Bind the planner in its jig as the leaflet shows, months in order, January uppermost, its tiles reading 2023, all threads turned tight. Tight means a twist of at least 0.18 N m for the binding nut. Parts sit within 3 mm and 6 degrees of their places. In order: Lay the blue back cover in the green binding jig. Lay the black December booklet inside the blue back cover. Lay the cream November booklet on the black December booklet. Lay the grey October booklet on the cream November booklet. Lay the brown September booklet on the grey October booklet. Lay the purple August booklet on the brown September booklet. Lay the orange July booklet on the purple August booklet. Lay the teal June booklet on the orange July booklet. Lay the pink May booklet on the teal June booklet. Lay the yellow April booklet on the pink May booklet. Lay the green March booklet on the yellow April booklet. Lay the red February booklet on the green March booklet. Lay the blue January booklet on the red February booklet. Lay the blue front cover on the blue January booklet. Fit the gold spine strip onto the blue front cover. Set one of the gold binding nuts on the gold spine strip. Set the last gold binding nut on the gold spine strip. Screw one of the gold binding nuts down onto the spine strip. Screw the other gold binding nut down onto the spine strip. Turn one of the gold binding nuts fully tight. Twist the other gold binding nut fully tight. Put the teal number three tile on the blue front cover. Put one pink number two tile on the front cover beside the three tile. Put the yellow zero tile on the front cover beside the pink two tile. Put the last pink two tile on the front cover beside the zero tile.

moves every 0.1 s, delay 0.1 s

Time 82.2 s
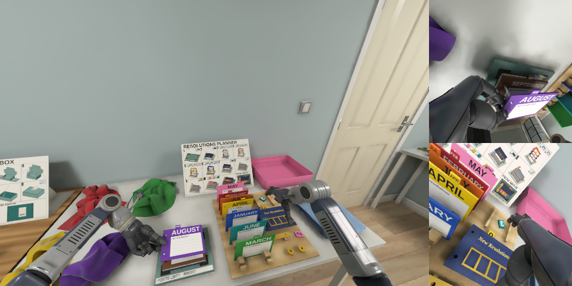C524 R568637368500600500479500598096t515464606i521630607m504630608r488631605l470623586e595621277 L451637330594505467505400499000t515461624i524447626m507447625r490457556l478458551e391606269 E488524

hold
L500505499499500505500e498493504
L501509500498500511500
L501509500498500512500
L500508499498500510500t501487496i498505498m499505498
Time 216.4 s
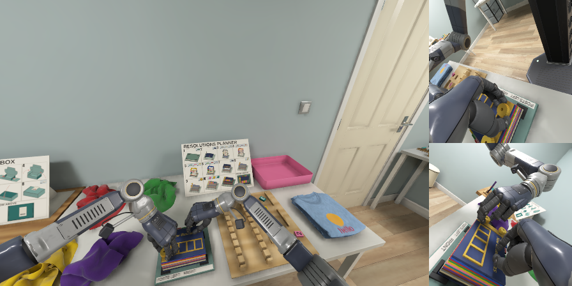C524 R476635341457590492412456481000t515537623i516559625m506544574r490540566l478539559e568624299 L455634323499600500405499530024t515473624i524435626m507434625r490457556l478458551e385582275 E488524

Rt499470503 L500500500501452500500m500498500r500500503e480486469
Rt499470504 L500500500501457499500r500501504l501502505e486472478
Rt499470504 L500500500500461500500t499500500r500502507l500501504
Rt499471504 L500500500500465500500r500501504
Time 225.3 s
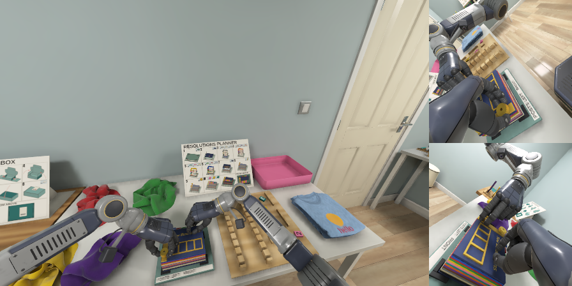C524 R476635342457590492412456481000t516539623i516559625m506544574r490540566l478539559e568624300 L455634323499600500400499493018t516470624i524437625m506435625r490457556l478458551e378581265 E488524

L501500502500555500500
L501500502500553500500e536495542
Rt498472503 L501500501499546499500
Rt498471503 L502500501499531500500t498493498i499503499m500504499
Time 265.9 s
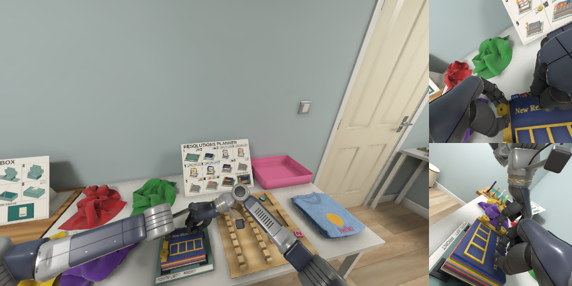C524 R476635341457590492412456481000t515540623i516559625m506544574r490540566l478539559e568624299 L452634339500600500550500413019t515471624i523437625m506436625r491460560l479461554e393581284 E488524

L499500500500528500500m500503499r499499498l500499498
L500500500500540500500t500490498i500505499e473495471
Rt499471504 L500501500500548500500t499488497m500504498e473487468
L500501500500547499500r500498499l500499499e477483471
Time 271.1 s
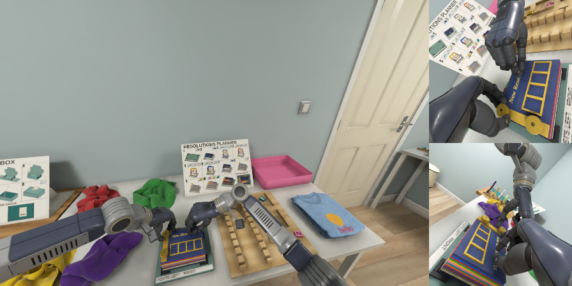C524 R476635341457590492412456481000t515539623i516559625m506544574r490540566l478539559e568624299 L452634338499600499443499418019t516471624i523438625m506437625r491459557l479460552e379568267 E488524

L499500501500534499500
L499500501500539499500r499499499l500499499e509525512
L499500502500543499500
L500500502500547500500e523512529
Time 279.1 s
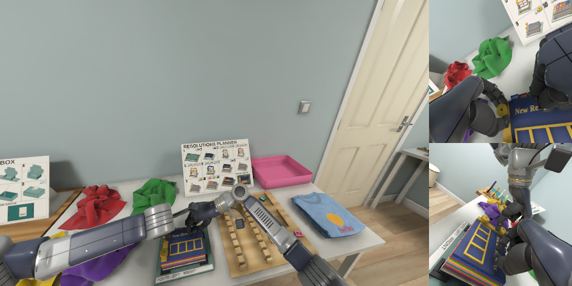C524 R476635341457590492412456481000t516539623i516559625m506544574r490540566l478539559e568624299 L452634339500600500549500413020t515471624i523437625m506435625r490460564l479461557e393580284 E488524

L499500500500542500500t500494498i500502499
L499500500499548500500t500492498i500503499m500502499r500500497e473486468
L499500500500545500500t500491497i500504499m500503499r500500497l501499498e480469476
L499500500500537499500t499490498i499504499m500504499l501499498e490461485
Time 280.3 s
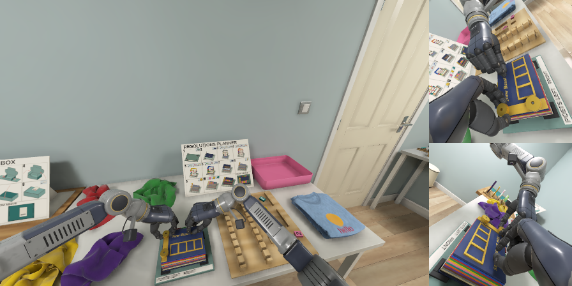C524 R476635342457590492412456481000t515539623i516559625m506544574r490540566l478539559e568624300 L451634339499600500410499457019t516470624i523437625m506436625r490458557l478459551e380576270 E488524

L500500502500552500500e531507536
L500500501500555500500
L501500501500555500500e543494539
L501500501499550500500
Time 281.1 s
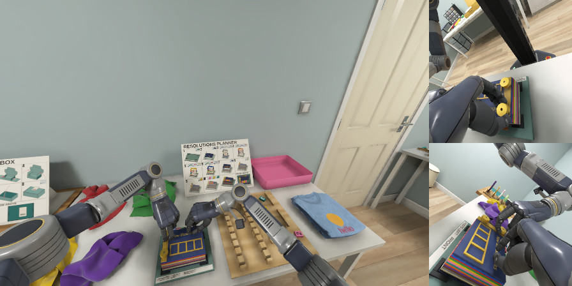C524 R476635341457590492412456482000t516540622i516559625m506544574r490540566l478539559e568624299 L451634338499600500436500577019t516470624i524437625m506436625r490457556l478458551e406578293 E488524

L500500500500452500500t500503500i499497500m500497500e459507468
L500500500501447499500t501503500i500497500m500497500e457503463
L500500500501446499500
L499499500500448499500i500498500r500500501l500501501
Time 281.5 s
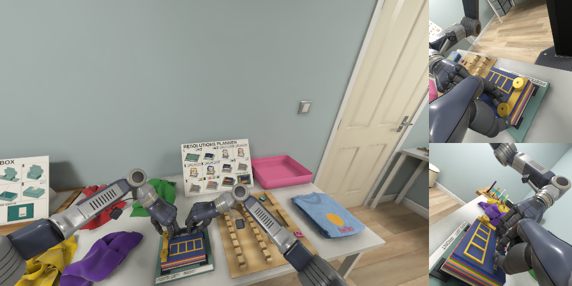C524 R476635341457590492412456482000t516540623i516559625m506544574r490540566l478539559e568624299 L452634339499600500402499522025t516473624i523434625m506433625r490458556l478458551e391580282 E488524

Rt498472504 L500499500500451499500t499501500i500498500m500499500r500501504l500502504e476482471
R498515498 L500500500501455500500r500501503l500501503e483466479
Rt498471503 L500501499501463500500r500501507l501502505
L500500500500469499500l501500503e499465496
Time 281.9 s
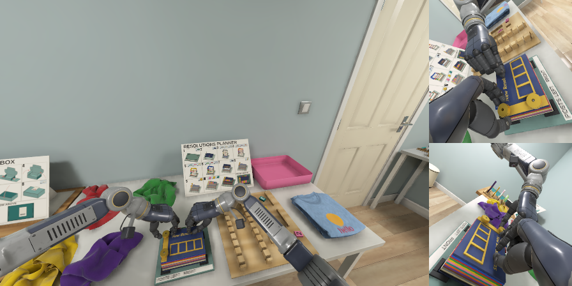C524 R476635341457590492412456481000t515540623i516559625m506544574r490540566l478539559e568624299 L451634339499600500414499449029t516475624i523431625m506431625r490459559l478460553e380572269 E488524

Rt498470503 L500500500500471499500l500500503
Rt498470504 L500500499500471500500r500500502l500500503e508469504
L501501499500471500500r500500502l500500502e505493505
Rt498472505 L501500500500471500500e502514506
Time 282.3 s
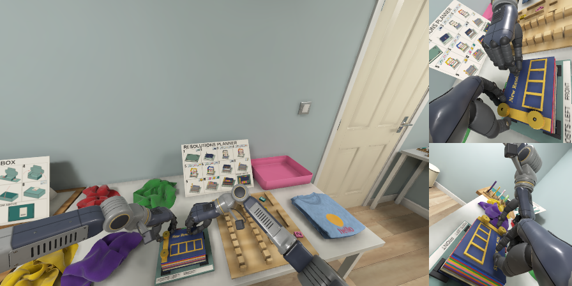C524 R476635341457590492412456481000t515539622i516559625m506544574r490540566l478539559e568624299 L451634339499600500445500416029t515475624i524431625m507431625r490459564l478460557e381557269 E488524

L500500501500470500500l500500501e501527508
L499500501500464500500e506535514
L499500501500456500500
Rt499472504 L500500501500454500500t500496500i500505500m500504500l501501501
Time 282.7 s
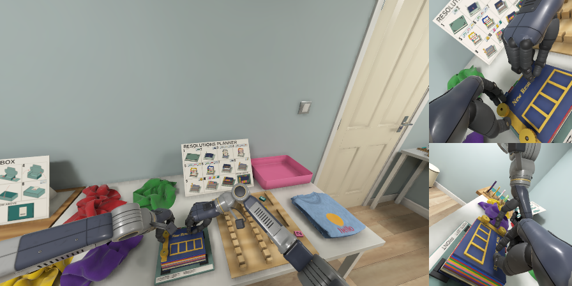C524 R476635341457590492412456481000t515539623i516559625m506544574r490540566l478539559e568624300 L452634339500600499490499401029t515475624i524431625m507431625r490459566l478460559e382567272 E488524

L500500501501458501500e529505532
L500500500500470501500t500496500i500505500m500504500
L500500500500486501500t499500500i500501500m500499500
Lt500496499i500502499m500501499l500500499
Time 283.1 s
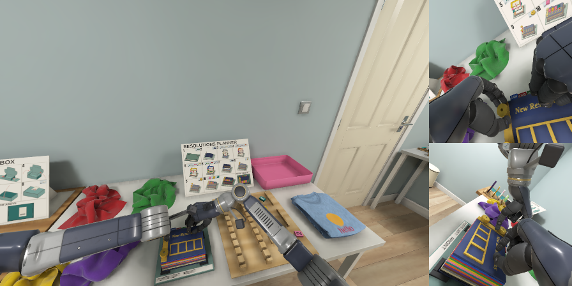C524 R476635341457590492412456481000t516540622i516559625m506544574r490540566l478539559e568624299 L451634339500600501547501412023t515473624i524435625m506435625r490459566l479461560e392571284 E488524

Lt501491498i499504499m500503499r500500497l500500497
Rt499472505 L499501500t501492498i500503499l501500497
L499501500499508500500t500495499i500502500m500502500
L499501500499523500500t500495498i500502499r500500497l501500497e482496483
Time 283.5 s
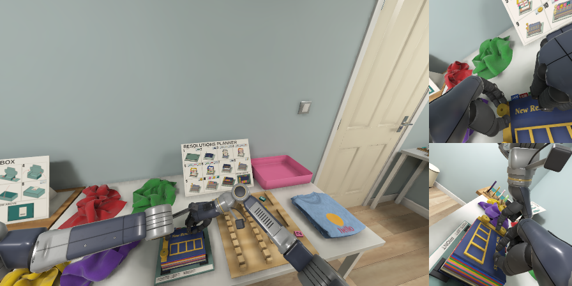C524 R476635341457590492412456482000t515540622i516559625m506544574r490540566l478539559e568624299 L452634339500600501550501413020t516471624i523437625m507435625r490459564l479461558e393571285 E488524

Rt499473504 L499500500500537500500t500493498m500502499
Rt499472504 L498500500500546500500t499492498i499503499m500503499r500500497e471491466
L498501500499547500500t499490498m500504498r500500497l500500498e477483470
Rt499471504 L499500501500541499500i499504499l500500498
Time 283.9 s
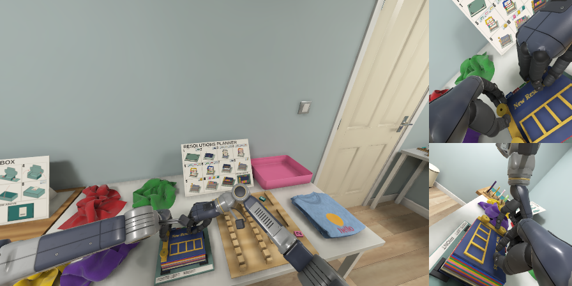C524 R476635341457590492412456482000t516540622i516559625m506544574r490540566l478539559e568624299 L452634339499600500502500400020t516471624i524437625m507435625r491460561l480461555e384569275 E488524

L499500501500535499500t499490497i499506498m499505498r499499497e491493485
L499500501500532499500t499489497l500499498
L499500501500532499500t498489497i500506499
Re498502497 L499500501500532499500e497517498
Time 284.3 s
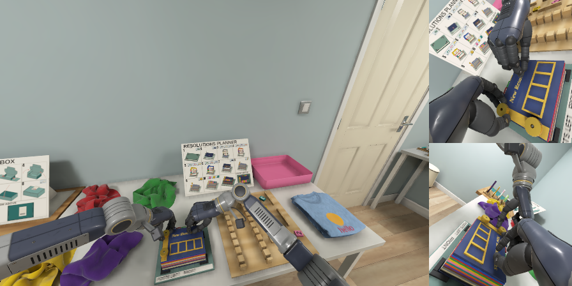C524 R476634341457590492412456482000t516540622i516559625m506544574r490540566l478539559e568624300 L451633338499600499448499414019t516470624i523437625m506436624r490459558l479461553e379565268 E488524

L499500501500532499500r500499499l500499499e501519503
Rt499473505 L500500502500536499500
L500500501500541499500e512527516
L500500501500544499500r500498499l500499500
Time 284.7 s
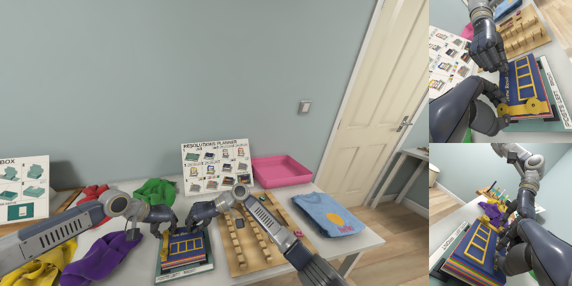C524 R476634341457590492412456482000t515539622i516559625m506544574r490540566l478539559e568623300 L451633339499600499413499450018t516470624i524437625m506436624r490458556l478459551e380574269 E488524

Rt499474504 L500500501500549500500e526512531
Rt499474504 L501500501500553500500
L501500501500555500500e542497542
L501500501499554499500
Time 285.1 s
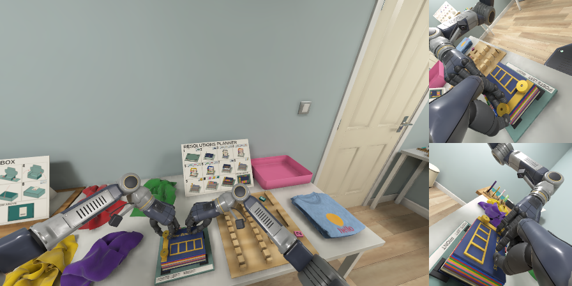C524 R476635341457590492412456482000t516540622i516559625m506544574r490540566l478539559e568624300 L451634339499600500402499521018t516470624i524437625m506436624r490457556l478458551e390581281 E488524

L501500501499547500500e543492531
L501499500500533500500t498493498i499504499m501503499
Rt498473504 L501499500500504500500t499498500i500501500m500501500
L501500500500475500500t500501500i500499500m500499500e479503486
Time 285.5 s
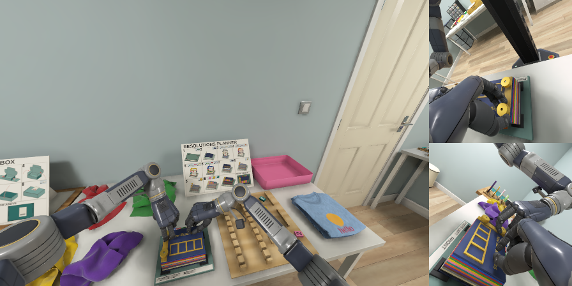C524 R476635341457590492412456482000t516540622i516559625m506544574r490540566l478539559e568624299 L451634339500600501437499577018t516470624i524437625m506436624r490457556l478458551e406578293 E488524

Rt498472504 L500500500500457500500t500502500i500498500m499498500
Rt498472505 L500500500500449500500t501503500i500497500m500496500e459507466
L500500500500446499500i500497500e459504461
L500500499500446499500m500499500e463497460
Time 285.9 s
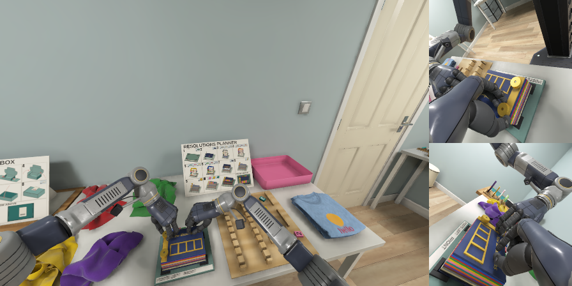C524 R476635341457590492412456481000t516540622i516559625m506544574r490540566l478539559e568624299 L451634339499600500405499532023t516473624i525434626m505434624r490457556l478458551e393580284 E488524

L500500499500449499500t500501500i500497500m500499500r500502502l500501502
L500500500501453499500t499501500i499498500r500502504l501502503e480476475
L500500500501460500500r500503505l501502505e489464486
Rt498472504 L500500500500467500500t499501500r500501506l500500503
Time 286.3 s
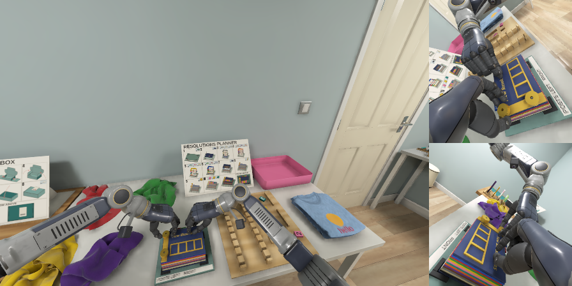C524 R476635341457590492412456481000t515540623i516559625m506544574r490540566l478539559e569624299 L452634339499600500410499456028t516474624i524431626m506432625r490458558l478459553e380575270 E488524

Rt498471504 L500501500500470499500m501499501l500500503e502463498
L499501500500471500500r500500504l500500503
Rt498470504 L500500499500471500500t500501500l500500502e506481504
R498514498 L501500499500471499500r500500502l500500502e501507504
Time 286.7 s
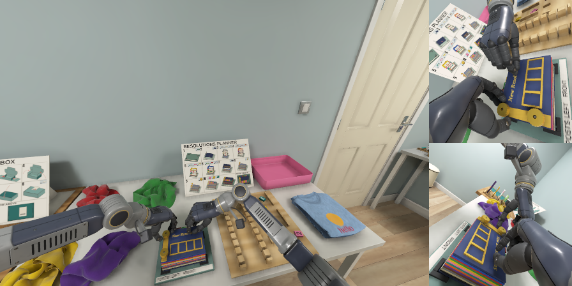C524 R476635341457590492412456482000t515540623i516559625m506544574r490540566l478539559e568624300 L451634339499600500440499420029t515475624i524431626m506431625r490459564l478460557e381557269 E488524

L500501500500470499500e500524506
Rt498469503 L500500501500468500500r500500501e504534511
L500499502500460501500
Rt498469503 L500500501500454501500t500496500i500505500m500505500l501501501
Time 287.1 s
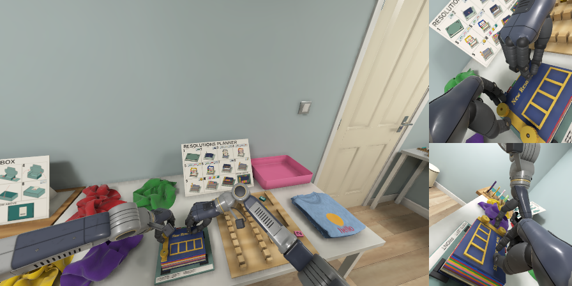C524 R476634341457590492412456482000t515539623i516559625m506544574r490540566l478539559e569624300 L452634338500600500482500402030t515476624i524431626m507430626r490460566l478460559e382565271 E488524

L500500501501456500500i500506500m500506500
L500500500500463500500t500496500i500506500m500506500
Rt498471504 L500500500500478501500t500501500i500501500m500501500
L500501500499492501500t500496499i500502499m500502499l500500499
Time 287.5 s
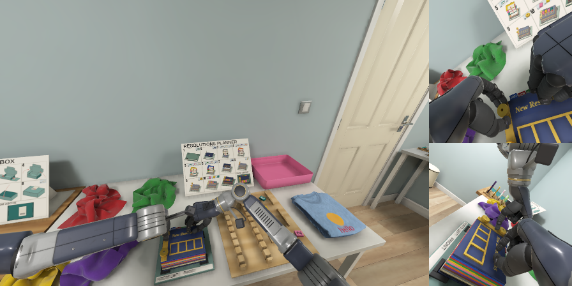C524 R476634341457590492412456481000t515538622i516559625m506544574r490540566l478539559e568623300 L452633339501600501544500410023t515473624i524436626m507435626r490460566l479461560e391571283 E488524

Lt501491498i499504499m499504498r500500497l500500498
Rt499472504 Lt501487497i499506498m499506497l501500497
Lt501489497r500500497
Rt499473504 Lt500488497i499507498m500507498r500500497l501499497
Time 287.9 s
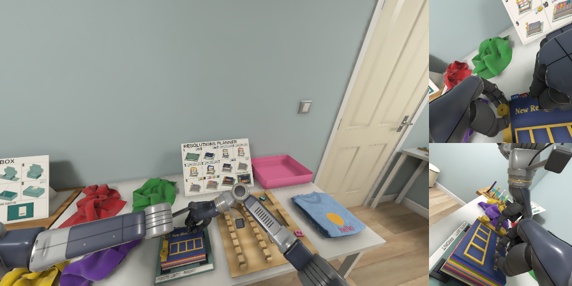C524 R476634341457590492412456481000t515538622i516559625m506544574r490540566l478539559e568623300 L452633339500600500550500413020t515471624i523437625m506436625r490460564l479461558e393571285 E488524

Rt499473505 L499500500500508500500r500500497
Rt499474505 L499500500500523500500t500489497m500506498r500500497l500500498e483496484
L499500500500537500500r500500497l500500498
L499501500500546500500e472491467
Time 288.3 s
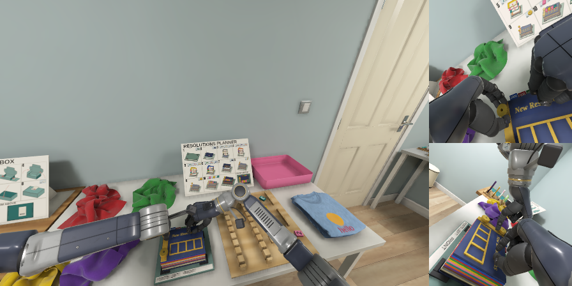C524 R476635341457590492412456481000t515539622i516559625m506544574r490540566l478539559e568624299 L451634339500600500535500406019t515471624i523438625m506437625r490460561l479460555e390571281 E488524

L499501499500547500500t500488497r500499497l500499498e477482470
L499500500500541499500
L499500500500535499500
Rt499473504 L499500500500532500500r499499499l500499499
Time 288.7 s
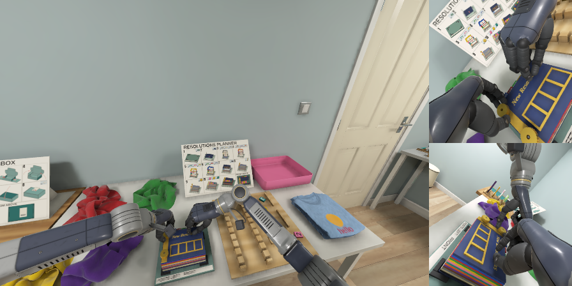C524 R476636341457590492412456481000t515540623i516559625m506544574r490540566l478539559e568624299 L452635339499600499470499405019t515471624i523438625m506437625r491459558l479460553e381567270 E488524

L499500501500532500500
L499500501500532499500
Rt499472504 L499500501500532499500t499488497r500499499l500499499e501522502
L499500501500535499500
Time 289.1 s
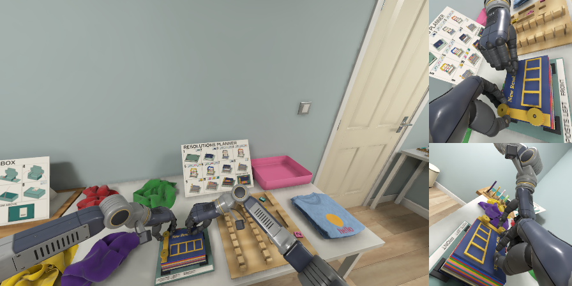C524 R476636341457590492412456481000t515540622i516559625m506544574r490540566l478539559e568624299 L452635339499600500429499430019t516471624i524438625m506437625r490458557l478459552e379571267 E488524

L499500501500540500500e512524516
L499500501500545500500
L500500501500549500500e526510532
L500500501499553500500
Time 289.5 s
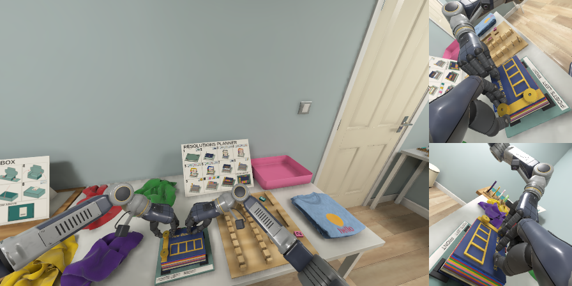C524 R476635341457590492412456481000t515539622i516559625m506544574r490540566l478539559e568624299 L451634339499600500402499481019t516471624i524437625m506437625r490458556l478458551e383580273 E488524

Rt499473505 L500500501499555500500e542498541
Rt499474505 L500500501499554499500
L500500500499547500500e542492530
L500500500500533500500t498493498i499505499m500504499
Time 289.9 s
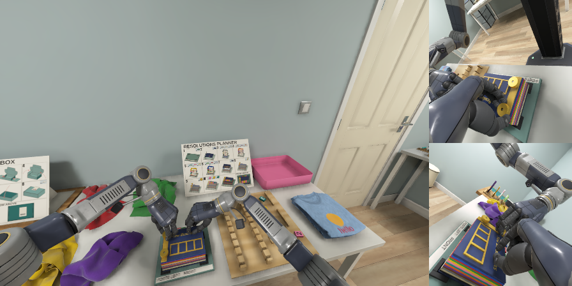C524 R476635341457590492412456481000t515539623i516559625m506544574r490540566l478539559e568624299 L451634339500600500419500558019t516470624i524437625m506437625r490458556l478458551e400579289 E488524

Rt499473504 L500500500500504500500t500498500i500501500m500501500
Rt499472504 L500500500500475501500t500501500i500499500m500499500e479503486
Rt499471504 L500501500500457500500t500502500i500498500m500498500
L499500500500449500500t501503500i500496500m500496500e458506465
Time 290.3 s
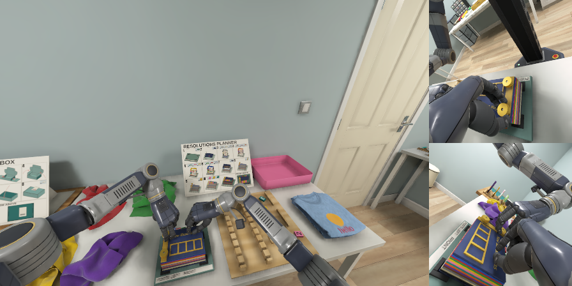C524 R476635341457590492412456482000t516540623i516559625m506544574r490540566l478539559e568624299 L451634339499600501424499565021t515471624i524436626m506436625r490458556l478458551e402578291 E488524

Rt499470504 L499500500500445500500t501503500m500496500
Rt498470504 L500500499500446499500i500497500e464498461
L501500499500449499500i500498500r500500501l500500501
Rt498470503 L500500500500453499500t500501500m500499500r500500503l501502503e479474474
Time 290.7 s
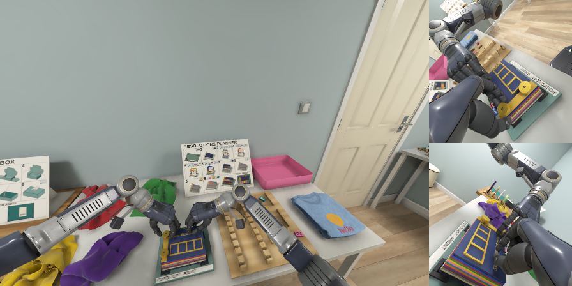C524 R476635341457590492412456481000t516539623i516559625m506544574r490540566l478539559e569624299 L451634339499600500400499491028t516475624i524432626m506432625r490458556l478458551e385580275 E488524

Rt498469503 L500500500501459499500t499501500r500501504l501503504
L500500500501466500500r500502507l500501503e496465493
L501500500500471500500l500501502
L500500500500472500500r500500504l500500502
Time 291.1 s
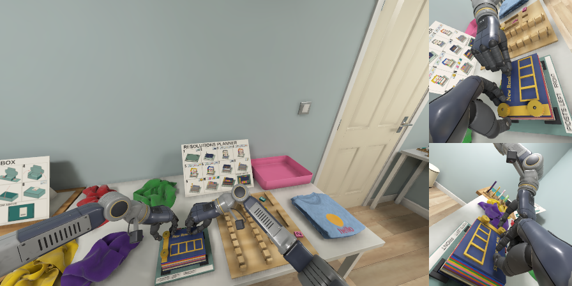C524 R476636341457590492412456481000t515538622i516559625m506544574r490540566l478539559e569624299 L451635339499600500425499434030t515476624i524431626m506431625r490459560l479460555e379567268 E488524

L501501499500471500500r500500502e507478505
Rt499471504 L501501499500471499500r500500502l500500502e504501505
L501500500500470499500e501521506
Rt499472504 L500499501500467500500l500500502e502534510
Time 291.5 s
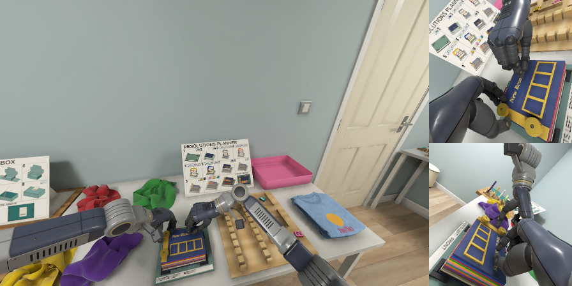C524 R476635341457590492412456481000t515539622i516559625m506544574r490540566l478539559e568624299 L451634338500600500459499409030t515476624i524431626m506431625r490460565l478460557e381559269 E488524

Rt499472505 L500499501500460500500
Rt499473505 L500500501500454500500t500496500i500506500m500504500l501500502
Rt499474505 L500500501500456501500t500495500i500507500m500505500
L500500501500463501500m500505500
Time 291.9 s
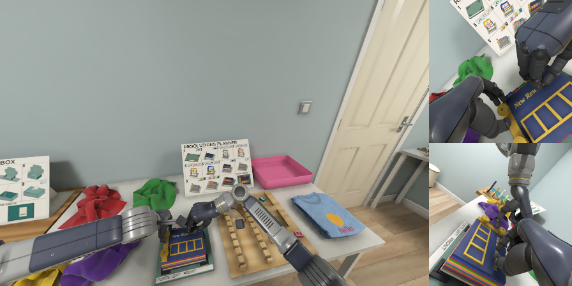C524 R476635341457590492412456481000t515539623i516559625m506544574r490540566l478539559e569624299 L452634339501600500517500401029t515475624i524432626m506432625r490460566l478460559e386570277 E488524

L500501500500478501500t500496500m500504500
L499501500500492501500t501497499i499503499m500501499
Lt501491498i499505498m500503498r500500498l500500498
Rt499472504 Lt501487497i499506498m500505498r500500497
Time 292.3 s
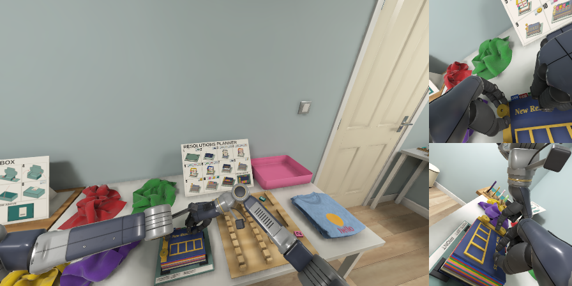C524 R476635341457590492412456481000t515540623i516559625m506544574r490540566l478539559e568624299 L451634339500600501550501413021t515473625i524438626m506436625r490460566l479461559e393572285 E488524

Rt499471504 L499501500499502500500t501491498i499504499m500503499l501500497
L499501500499515500500t501491498i499504499m500503499r500500497e489495490
Rt498470504 L499501500500531500500t501491498i499505499r500500497l501500498
Re498503498 L499501499500542500500m500503499l500500498e472493469
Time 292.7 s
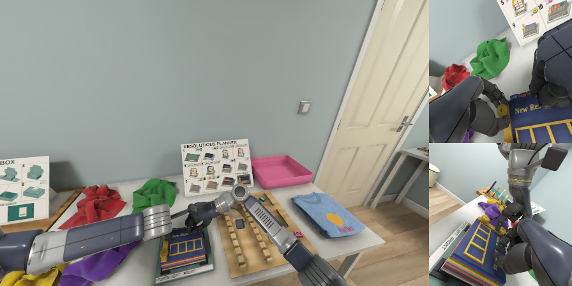C524 R476635341457590492412456481000t515540623i516559625m506544574r490540566l478539559e568624299 L451634339500600500541500409019t515472624i523438625m506437625r490460563l479460557e391571283 E488524

Rt498469504 L499501499499548500500t499488497i499506498m500504499r500500497l500500498e473485467
L499501500499545500500i499507498l500500498e480484473
L499501500500537499500r500499497l500499498
Rt498469503 L499500500500533499500t499489497l500499498
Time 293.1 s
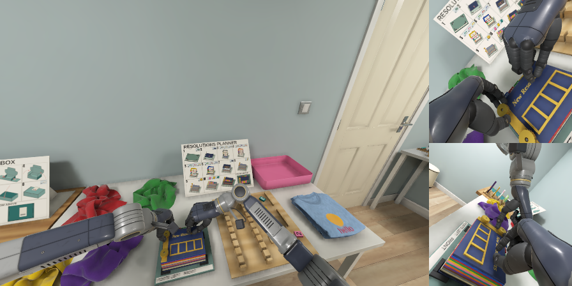C524 R476635341457590492412456481000t515539623i516559625m506544574r490540566l478539559e568624299 L452634339499600499477499403019t516471624i524438625m506437625r490460560l479460554e381566271 E488524

Rt498468503 L499500501500532500500
L499501501501532500500t499491497i499506498r499499498l500499498
L499501501500532499500e498521498
L499500501500534499500m500503499e504520506
